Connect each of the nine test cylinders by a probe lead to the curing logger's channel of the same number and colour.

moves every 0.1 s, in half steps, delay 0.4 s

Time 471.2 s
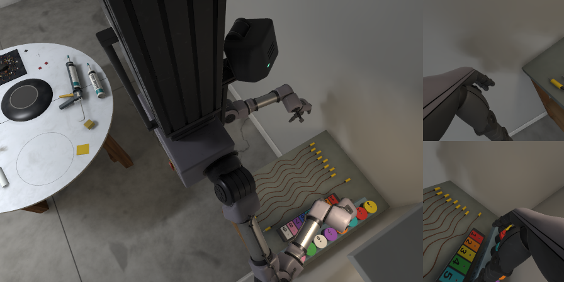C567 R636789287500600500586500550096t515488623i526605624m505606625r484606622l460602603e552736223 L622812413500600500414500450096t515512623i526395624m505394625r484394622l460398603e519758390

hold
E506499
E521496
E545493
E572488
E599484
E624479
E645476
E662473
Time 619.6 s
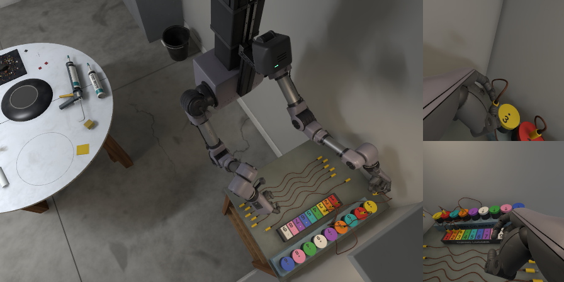C567 R573791296563570532534512407009t516530609i522563610m505544574r489540566l473537560e515815356 L693802305490568428401489504000t515465609i522444610m505455562r488457556l472459550e617791396

hold
L499500502
hold
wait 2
L497504476
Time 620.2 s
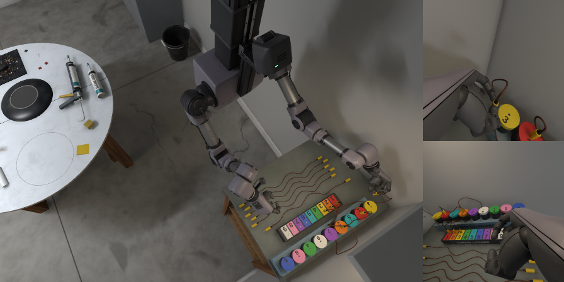C567 R573791296563570532534512407009t516530609i522563610m505544574r489540566l473537560e515815356 L693802305490568428401489504000t515465609i522444610m505455562r488457556l472459550e617791396

L495510453
L493512442t502491496
L494512448499498497500
L496514463t503489495i499510494
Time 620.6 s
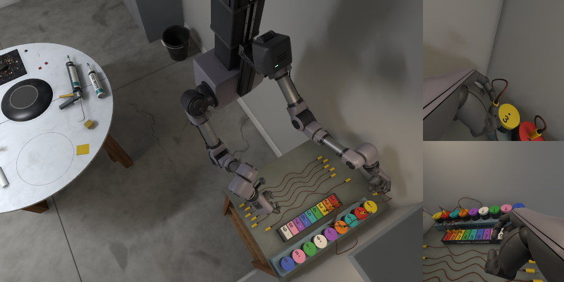C567 R573791296563570533534512407009t516530609i522563610m505544574r489540566l473537560e515815356 L693803303489568428401488504000t515465609i522444610m505455562r488457556l472459550e617790396

L496514478t503487494i499511493
L500512493500500500500t503489494
L501508498t502492496i499508496
L502508501
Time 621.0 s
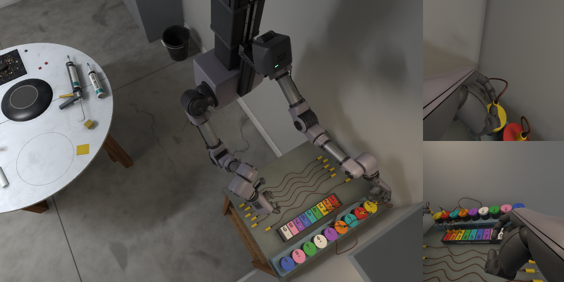C567 R573791296563570532534512407009t516530609i522563610m505544574r489540566l473537560e515815356 L692806293491568427401489503000t515465609i522444610m505455562r488457556l472459550e616780389

L500506500
L500506500i499508495
L500504500
hold
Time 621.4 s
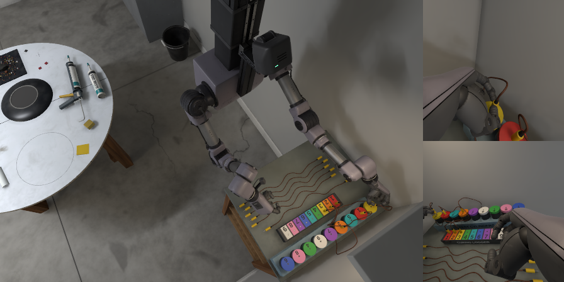C567 R573791296563570533534512407009t516530609i522563610m505544574r489540566l473537560e515815356 L692808292490568428401489503000t515465609i522444610m505455562r488457556l472459550e617779388

hold
L499504502
L499506502
L499506502
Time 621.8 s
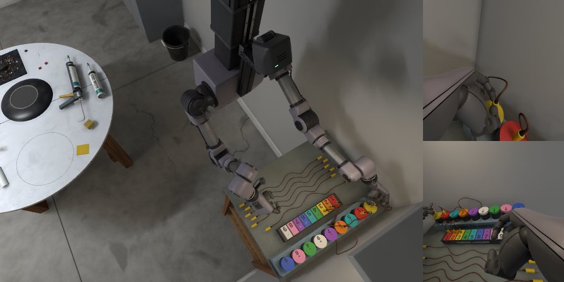C567 R573791296563570532534512407009t516530609i522563610m505544574r489540566l473537560e515815356 L692808292490568427401489503000t515465609i522444610m505455562r488457556l472459550e617779388

L499506502t502490495i499509495
Lt502488494i499510494
Lt502486493i499512492
Lt503485492i499513491
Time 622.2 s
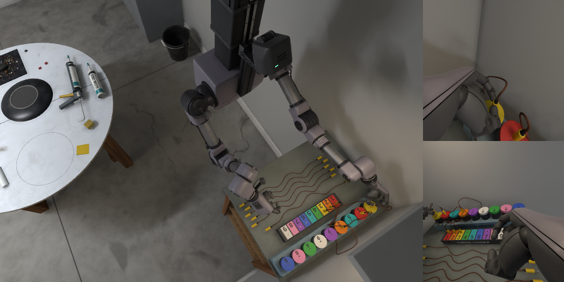C567 R573791296563570532534512407009t516530609i522563610m505544574r489540566l473537560e515815356 L692809292491568427401490503000t515465609i522444610m505455562r488457556l472459550e616780389

Lt503483491i499515490
hold
Lt504480488i499518487m500500501
Lt505474483i498523482
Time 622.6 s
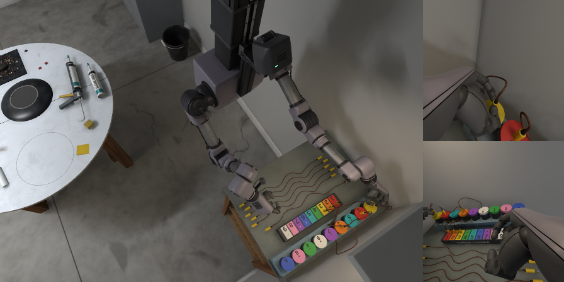C567 R573791296563570532534512407009t516530609i522563610m505544574r489540566l473537560e515815356 L692809293491568427401490503000t515465609i522444610m505455562r488457556l472459550e616780389

Lt506473482i498524481
L500504500
Li498524480
L500506500
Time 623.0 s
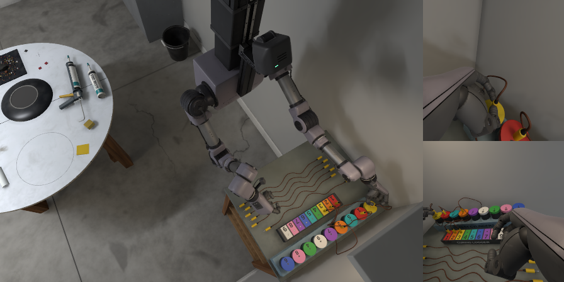C567 R573791296563570532534512407009t516530609i522563610m505544574r489540566l473537560e515815356 L692809293491568427401490503000t515465609i522444610m505455563r488457556l472459550e616780389

L499508502
L499510502
L499512502
L499512502
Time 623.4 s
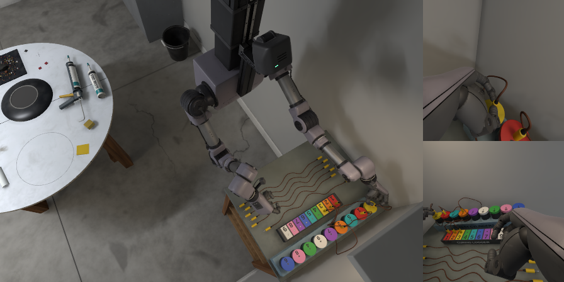C567 R573791296563570532534512407009t516530609i522563610m505544574r489540566l473537560e515815356 L692810292491568427401489503000t514465609i522444610m505455563r488457556l472459550e616780389

L499512502
L498516503
L498518503
L498520503
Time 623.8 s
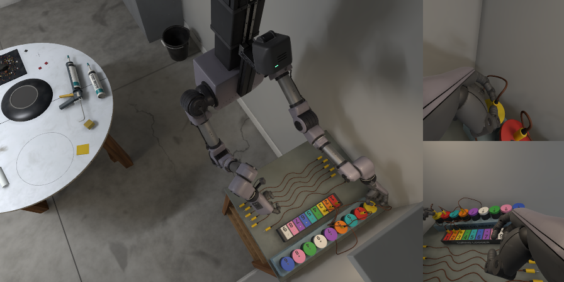C567 R573791296563570532534512407009t516530609i522563610m505544574r489540566l473537560e515815356 L692810292491568427401490503000t515465609i522444610m505455563r488457556l472459550e616780389

L497522505
L495524504
L495520504
L495522504
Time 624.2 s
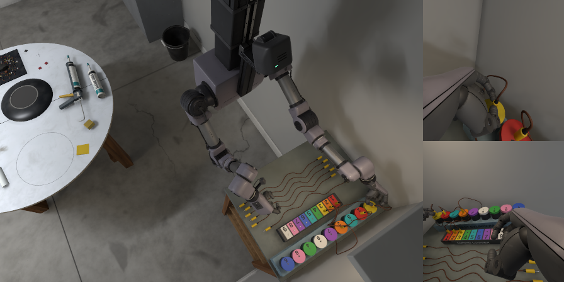C567 R573791296563570532534512407009t516530609i522563610m505544574r489540566l473537560e515815356 L692811292491568427401490503000t515465609i522444610m505455563r488457556l472459550e616781389

hold
hold
L497520505
L498520503
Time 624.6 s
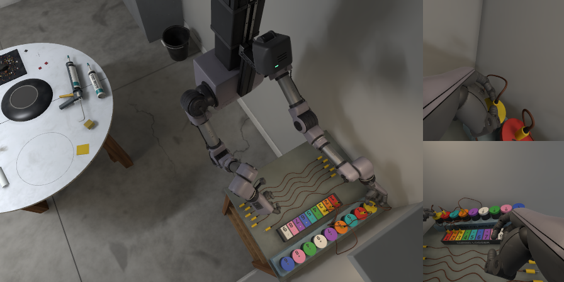C567 R573791296563570532534512407009t516530609i522563610m505544574r489540566l473537560e515815356 L692811292491568427401490503000t515465609i522444610m505455563r488457556l472459550e616781389

L498518503
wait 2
L499508502t503485492i499514491
L501500498t500499500i500501500
L501498498t500501500i500499500
L502496501t500501500
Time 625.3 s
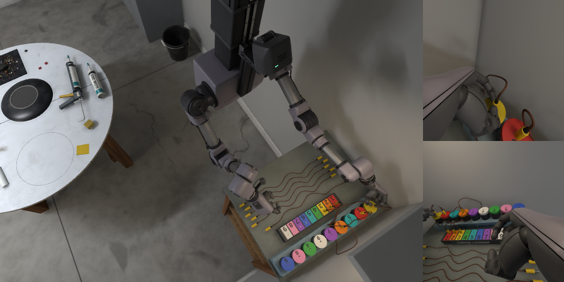C567 R573791296563570532534512407009t516530609i522563610m505544574r489540566l473537560e515815356 L692811292491568427401490503000t515465609i522444610m505455563r488457556l472459550e616781389

L505488513t500501500i500498500
L507476529t500501500
L505458542t500505500i500494500m500501502r500501502l500501501
L504440544t501505500m500501505r500501505l501502505
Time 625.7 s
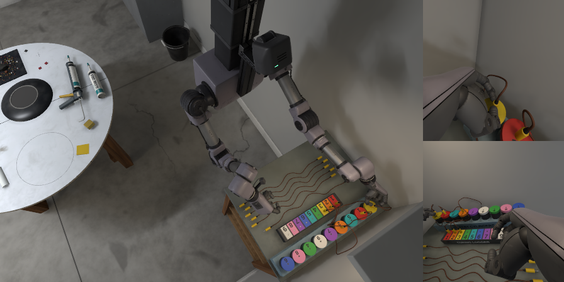C567 R573791296563570532534512407009t516530609i522563610m505544574r489540566l473537560e515815355 L692811293490568428401489503002t514466609i522443610m505455563r488457556l472459550e617780389

L505430539t501503500m500502507r500503506l501503506
L504436529m500501507r500502506l501502506
L502460516m500500506r500501505l500501504
Lr500500504l500500503
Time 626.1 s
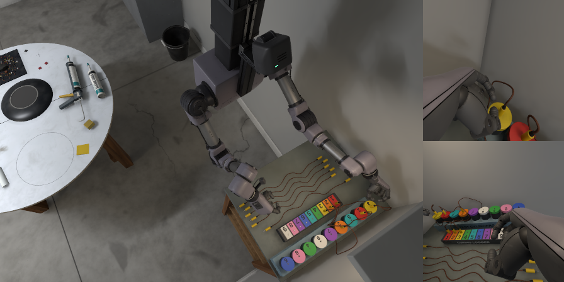C567 R573791296563570533534512407009t516530609i522563610m505544574r489540566l473537560e515815355 L693803300491568427401490503007t515469609i522439610m505456565r488458558l472461552e617787393

L500500500
Lm500500501
Lr500500501 B499500500
B493500499
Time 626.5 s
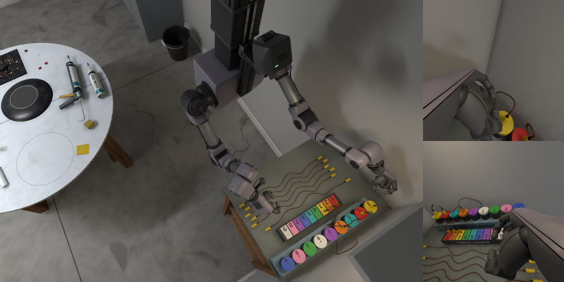C567 R573791296563570532534512407009t516530609i522563610m505544574r489540566l473537560e515815355 L694794304491568427401490503008t515470609i522437610m505456573r489460564l473463558e618787394

B481500497
B466501494
B454501492
B445501490
B439501489
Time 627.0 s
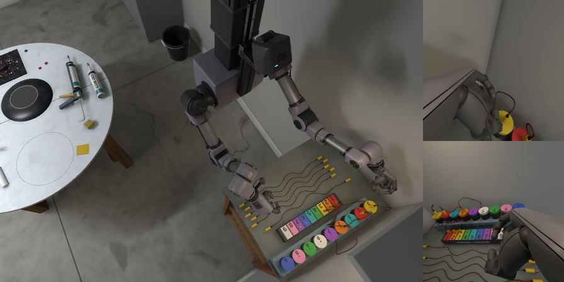C567 R572791297563570532534512407009t516530609i522563610m505544574r489540566l473537560e513815358 L693793305490568427401490503008t515470609i522437610m505456574r489460566l473462559e616787397

B437501489
B438501489
B442501490
B451501492
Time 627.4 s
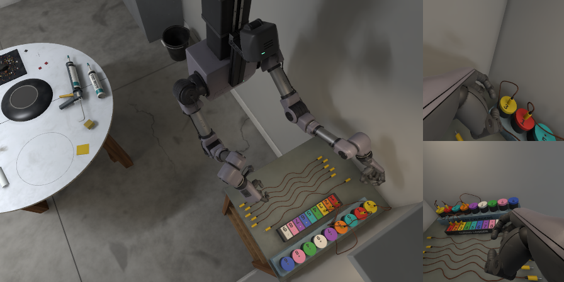C567 R557791313564570531532512406009t516530609i522563610m505544574r489540566l473537560e498815377 L678794318489568428401489506008t515470609i522437610m505456574r489460566l473462559e603787413

B462501493
B474501495
B488500498
hold
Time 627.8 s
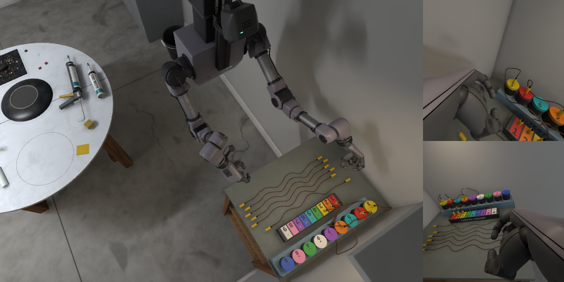C567 R538792336565570529528512405009t516530609i522563610m505544574r489540566l473537560e483815399 L659794337486568428401489509008t515470609i522437610m505456574r489460566l473462559e589787431

hold
hold
hold
hold
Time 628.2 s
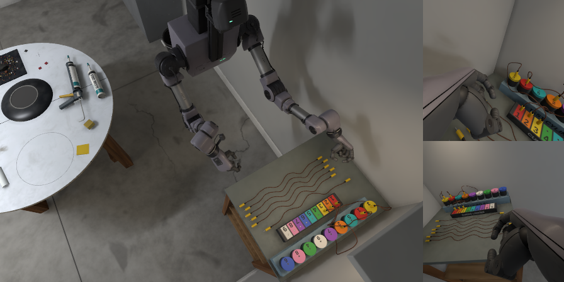C567 R533792342565570528528512405009t516530609i522563610m505544574r489540566l473537560e479815405 L654794342486568428401489510008t515470609i522437610m505456574r489460566l473462559e585787437

hold
R503510490495498509500t500497500i500502500 L497510505508506493500t500502500i500497500
R508522479491498520500t500494500i501506500 L494520510520512486500t500506500i500494500
R510526471488498525500t500491501i501509500 L494524515526514483500t500509500i501491500
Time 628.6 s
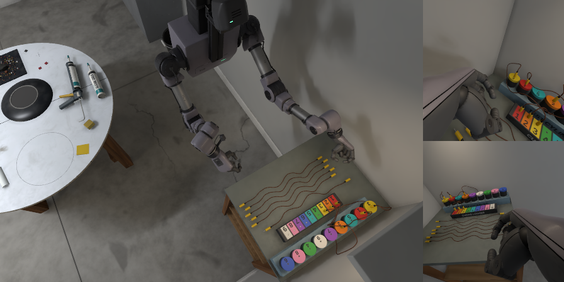C567 R533791342565570528528512405009t516530609i522563610m505544574r489540566l473537560e479815405 L654794341486568428401489510008t515470609i522437610m505456574r489460566l473462559e585787436

R511528469486498529500t500489501i501511500 L494526515527514481500t500511500i501490500
R511530469485496530500t500489503i501511503 L491530516528516479500t500511502i501489502
R510530471485496530500t500489506i501511507 L491530516528518479500t500511506i501489507
R510528471486498529500t500488511i501511512 L493526517527516481500t500512511i501489511
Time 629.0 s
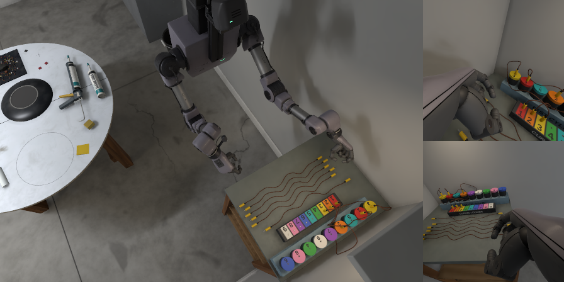C567 R534795339558577526528511404014t516526609i523567610m505544574r489540566l473537560e485813405 L654797343486575436401495515013t515473609i523433610m505456574r489460566l473462559e585787436

R510530471487498530500i500506509 L493526517527516481500t500508510i500491510
R510530471485496530500i500504506 L491528516527516481500
R510528471485496530500t500498502 L491528516527516481500t500501502
R512528472486498529500 L491528516527516481500t500502501
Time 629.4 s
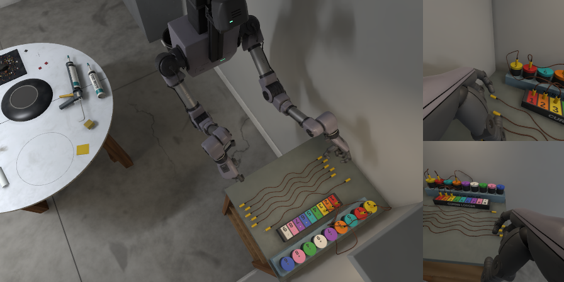C567 R535802331537591517528506404037t515511616i524583617m505544574r489540566l473537560e493809406 L652804348493590456404506528037t515489615i524417617m505456574r489460566l473462559e582789436

R513530470486498529500 L493528517528518479500
R512530472486496529500 L493528517529518482500
R510530471486496529500 L490528517529516482500
R510528471486498529500 L490526517527516481500
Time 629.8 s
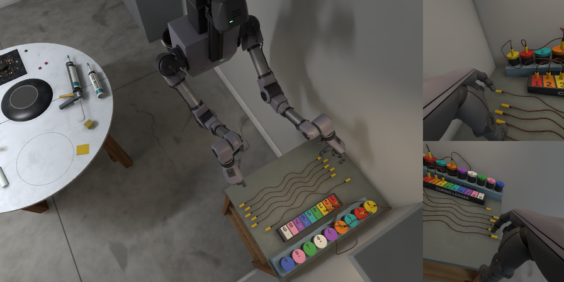C567 R537808325519598509530504405045t515506622i524587623m505544574r489540566l473537560e498805406 L651809351501596473409512539044t515493621i524412623m505456574r489460566l473462559e580791436

R511528474486498529500 L492526518527516481500
R511530474485496530500 L493526517527516481500
R512530472483496529500 L493526517527516481500
R510530471484496528500 L490528517529518482500
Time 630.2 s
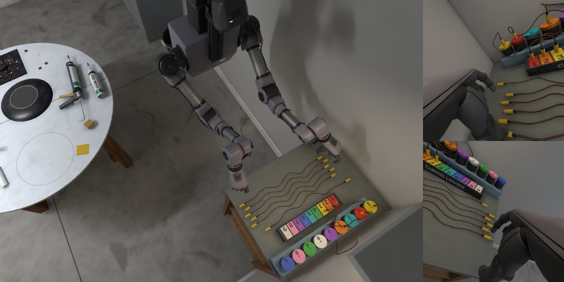C567 R538814318497600500532501405045t515505622i524587623m505544574r489540566l473537560e502802406 L649815356513599493417515553046t515495622i524412623m505456574r489460566l473462559e576793436

R510530476487496527500 L492528518529518482500
R508528475487496527500 L492526518527516481500
R508526475485496526500 L491526516526516483500
R506526478486496524500 L491524516524514486500
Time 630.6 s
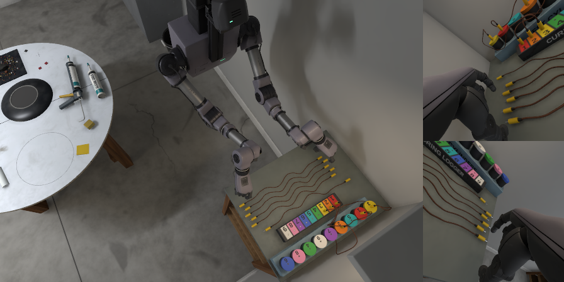C567 R540820312476596488534497406045t515505622i524587623m505544574r489540566l473537560e505799406 L648821360527596510426513566046t515495622i524412623m505456574r489460566l473462559e573796437

R506520482489498519500 L495520513520512489500
R503512490494498510500 L498510508511506493500
hold
hold
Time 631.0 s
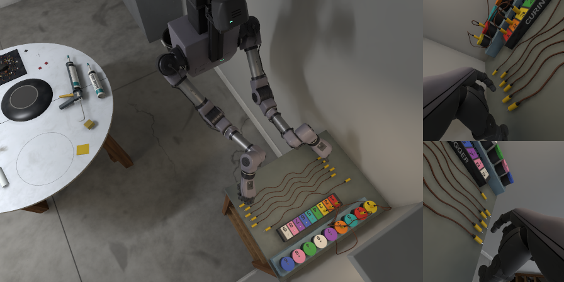C567 R540826306458588478538495407045t515505622i524587623m505544574r489540566l473537560e506796404 L647826365541588525436508577046t515495622i524412623m505456574r489460566l473462559e569799438

hold
hold
hold
R501500498 L501500498
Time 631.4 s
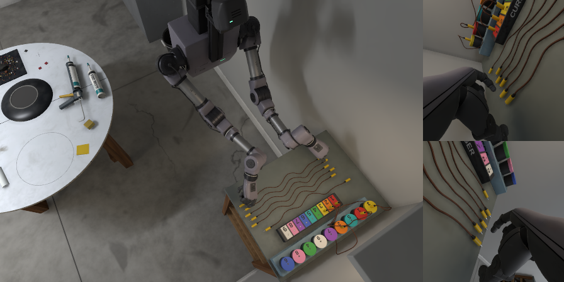C567 R541828304452584475539495408045t515505622i524587623m505544574r489540566l473537560e506795403 L647828366546584529440505580046t515495622i524412623m505456574r489460566l473462559e568800439

hold
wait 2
R493522505 L499522506500502500500
R488542509502500501500 L497542512
R490548510 L496548514
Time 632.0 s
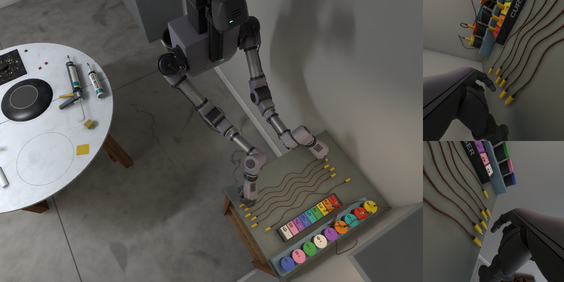C567 R541828304452584475539494408045t515505622i524587623m505544574r489540566l473537560e506795403 L647828366545584529440505579046t515495622i524412623m505456574r489460566l473462559e569800438

R498538503 L500538504
R501526498 L503526499
R499518497 L501518498
R497512501 L500512500
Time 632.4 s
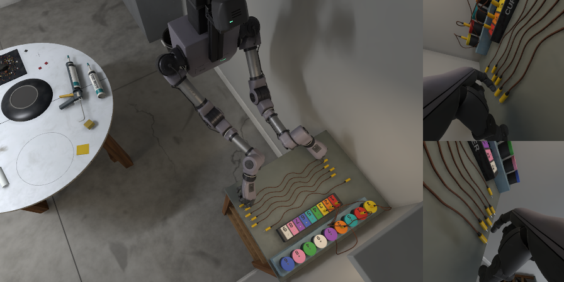C567 R539835306452584475539496408045t515505622i524587623m505544574r489540566l473537560e505798404 L646835368546584529440505580046t515495622i524412623m505456574r489460566l473462559e568803441

R500508500 L500508500
hold
hold
hold
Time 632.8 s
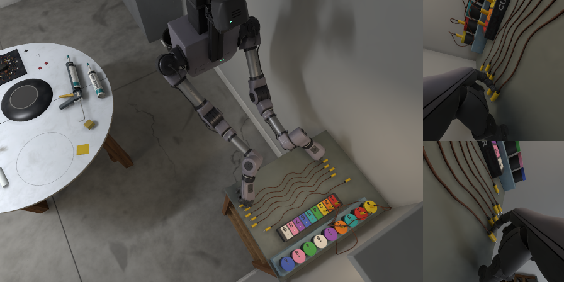C567 R539839305452584475539495408045t515505622i524587623m505544574r489540566l473537560e504798404 L646839368546584529440505580045t515495622i524413623m505456574r489460566l473462559e568803441

R496506502498500503500t500504495i500498495 L502504504503500495500t500496495i500503495
R492508502496500507500t500507490i500494490 L503508506505500491500t501492491i500507491
R492510502495500509500t500510487i499491487 L502508508505500491500t500490488i499510488
R493506500496500507500t500510491i499490491 L500506507502500492500t500489491i499510492
R493504500496500507500t500511496i499490496 L501506505501500494500t500489495i499510496
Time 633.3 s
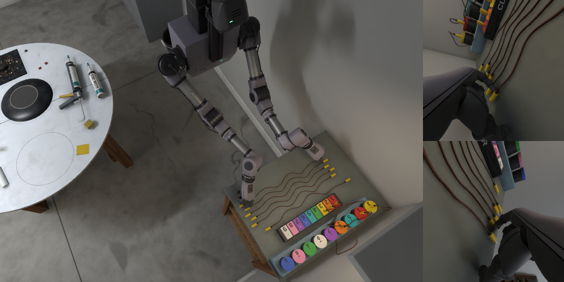C567 R539839305452584475539495408045t515505622i524586623m505544574r489540566l473537560e504798404 L647839368546584529440506580045t515495621i524413623m505456574r489460566l473462559e568803442

R493504500497500505500t500511499i499490499 L501506505503498495500t500490498i499510499
R496504502497502505500t500511500i499489500 L501504505504498493500t500490499i500500499
R500502500495502504500t500505499i500498499 L502502501504500493500t500494500i500501499
R501500498494500506500t501506497i500493496m500500498r500500498l500500498 L501502498503500495500t501497498i500506497m500500499r500500499l500500499
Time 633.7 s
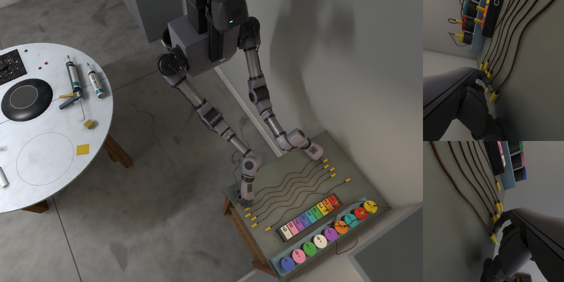C567 R538841305447580472539494408028t515517609i524576610m505544574r489540566l473537560e504799404 L647841369551580531441507580027t515483609i523425611m505456574r489460566l473462559e567805443

R502500497496500507500t501511495i499488493m500500497r500500497l500500497 L502498497501500494500t501493497i499514495m500500497r500500497l500500498
R502500497497500505500t502512495i499486494m500500497 L502498497501500494500t500504500i500501501m500500501r500500501l500500501
R502500497497500505500t499494502i500503503m500500502r500500502l500500501 L502500497504500493500t499502501i500499502r500500501
R501502498497500505500t499493503i500504505 L500502496503500495500t499501502i500499503m500500502
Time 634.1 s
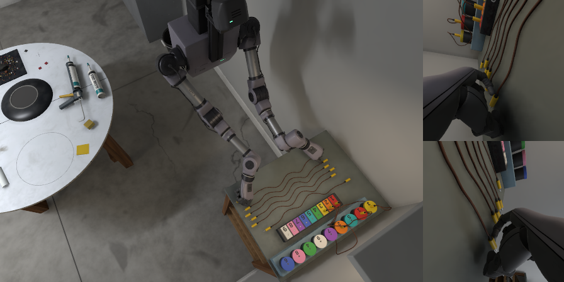C567 R537841305444577469539492408011t516528608i523566609m505544574r489540565l473537559e504799405 L648841370555577534440508580013t516472608i523431609m505456574r489460566l473462559e567805443

R503504499497500505500t500499501i500500502m500500501r500500501l500501501 L500502496501500494500
R504502498495500504500t501511496i499489495m500500497r500500497l500500498 L502502497501498494500t500499500i500502500
R503502495t500500501i500502501m500500501r500500501l500500501 L502504497t501491497i499508497m500500498r500500498l500500498
R502504497499502502500t500497502m500500502 L502504497501500498500t500498500i500501500m500500499r500499500l500500499
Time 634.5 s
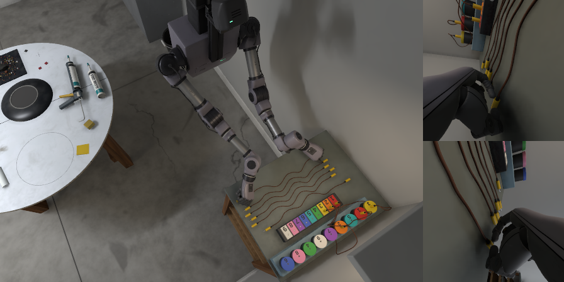C567 R537841305441574468539492408003t516533606i522559607m505543573r489540564l473537558e504798403 L648841369558574535441509580012t515473608i523435609m505457574r489460566l473463560e567804442

R502506497i501507503 L502504497m500500501r500500501
R501504498498500499500i500503501 L501502498m500500501r500500501l500500501
Li500498501
Li500498501
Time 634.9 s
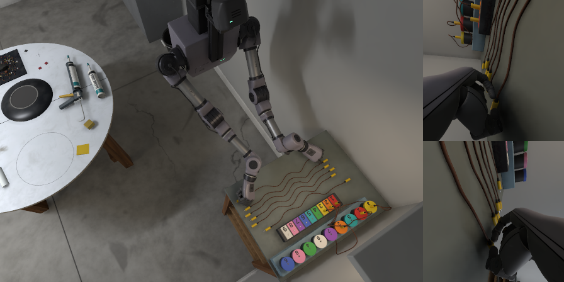C567 R538841304439572466539490408002t516533607i522557608m505543573r489540564l473537558e505796402 L649842368560571536440510580004t516468607i522441608m505456573r489460565l473462559e568803441

hold
hold
hold
Rt500505500i500497501 Lt501496500i500503500
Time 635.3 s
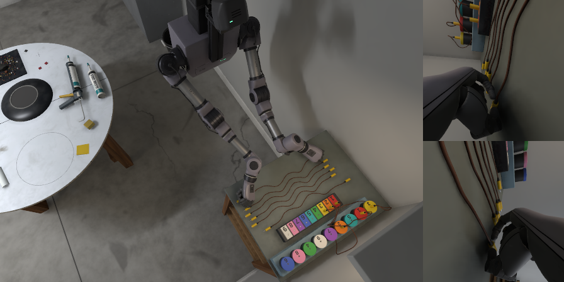C567 R538842304439572466539489408007t516530608i522562609m505544574r489540566l473537560e505796402 L649842368560571536441510580006t515469608i522439609m505456574r489460566l473462559e568803441

Rt500506500i500496500 Lt500494500i499504500
Ri500495500 Lt500495500
Rt500503500i500495500 Lt500497500i500505500
Rt500498500i500499500 Lt501500499i500502499
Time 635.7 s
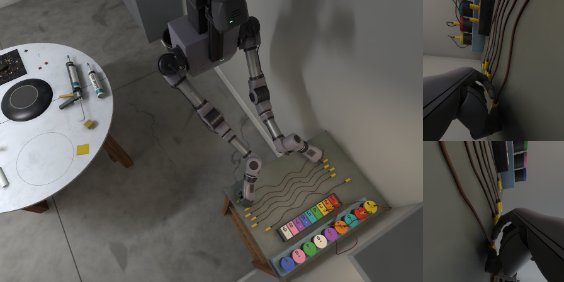C567 R538842304439572466539489408005t516532609i522561610m505544574r489540566l473537560e505796402 L649842368560571536441510580005t516468608i522439609m505456574r489460566l473462560e568803441

Rt501504497i500495497m500500498r500500498l500500499 Lt501493496i499507496m500500498r500500498l500500498
Rt501511493i499490493m500500497r500500497l500500497 Lt502487492i499512492m500500497r500500497
Rt502516491i499487491 Lt501490495i499509495m500500497l500500497
R502492501t501510495i499491495m500500497r500500497 L498492499t502492496i499507496m500500497r500500497
